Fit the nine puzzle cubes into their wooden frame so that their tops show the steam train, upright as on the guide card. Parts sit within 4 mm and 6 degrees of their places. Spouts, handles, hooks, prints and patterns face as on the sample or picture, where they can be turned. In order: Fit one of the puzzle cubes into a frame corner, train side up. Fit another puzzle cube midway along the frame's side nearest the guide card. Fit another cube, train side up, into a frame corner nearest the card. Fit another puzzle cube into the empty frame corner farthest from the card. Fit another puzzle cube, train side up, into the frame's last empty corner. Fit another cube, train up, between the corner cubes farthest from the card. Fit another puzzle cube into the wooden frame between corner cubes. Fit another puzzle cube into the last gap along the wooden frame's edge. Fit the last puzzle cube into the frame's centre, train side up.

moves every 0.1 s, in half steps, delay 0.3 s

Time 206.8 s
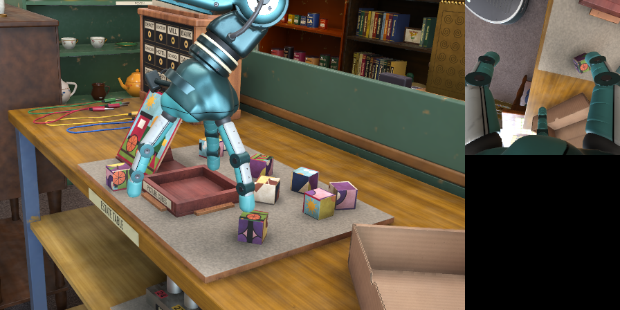C519 R492568422500600500595500531148t500416653i573542653m427542653e447486425

hold
R500500509504496502500t500506500i495497500m505497500
R497498523510490503500t500512500i490494500m510494500
R501498543518484500500i490494500m510494500
R504502560524480496500t500509500i491495500m509495500
R509502576526482493500t500506500i491495500m509495500
R509502591527488491500t500505500i491495500m509495500
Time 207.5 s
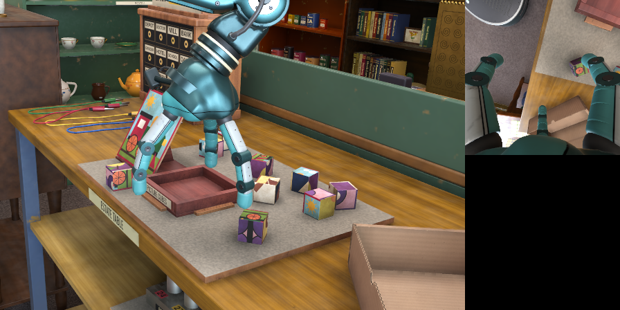C519 R492567425499600505594499535135t500424653i566538653m434538653e448485425

R504500600520500492500t500505500i491495500m509495500
R498498604509514495500t500507500i491495500m509495500
R494496602501526498500t500508500i491495500m509495500
R492492598493532501500t500508500i497498500m503498500
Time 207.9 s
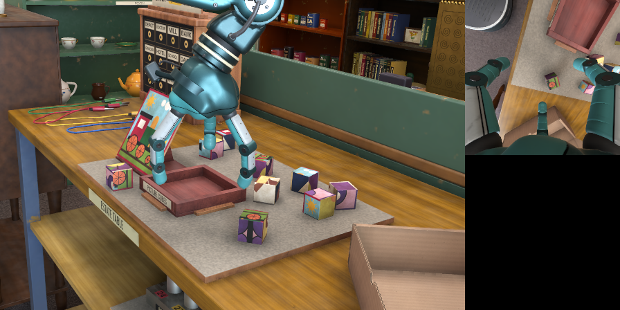C519 R494568443503597523589487544113t500433653i555532653m445532653e446487429

R485490593488536501500t500508500i496498500m504498500
R482486587484538501500t500508500
R471486582480538504500t500499500i494496499m506496499
R465482581480536504500t500509499i482489497m518489497
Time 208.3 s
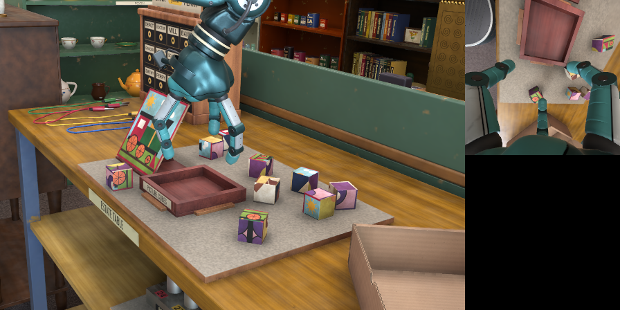C519 R493566464508598520596487526095t500441653i547527653m453527653e444488439

R459480578479534501500t500501500i500500499m501500500
R457478579480534499500t500507499i497498500m503498500
R452476583483530498500t500499500i509505501m491505501
R449472586487526494500t500499500
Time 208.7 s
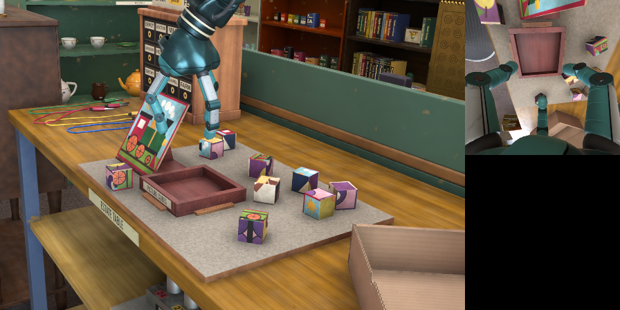C519 R486563481510599503600490502075t500448653i537521651m463521652e441486451

R448470588495518488500
R445470589502510487500
R445468589509502487500
R446470587512494484500
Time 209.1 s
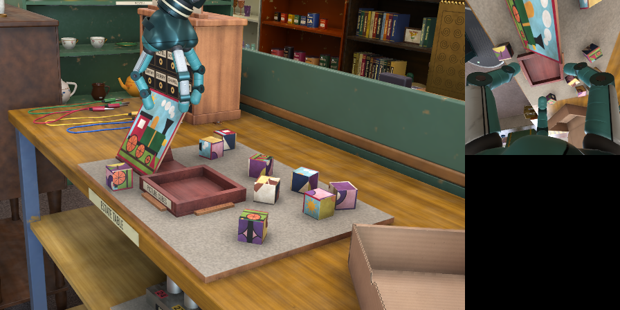C519 R476558498512599490597486482083t500449652i543525652m457525652e435487462

R451472585514488485500
R458476584516488486500
R468482574514492489500
R478490558511498492500
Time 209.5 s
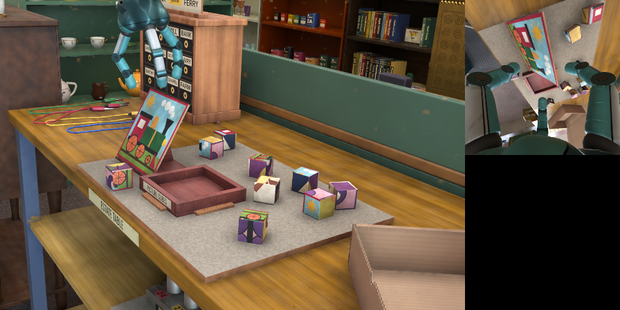C519 R465551518523597496595476482085t500449653i544525652m456525652e424492468

R489492537
R497496516503500499500
hold
hold
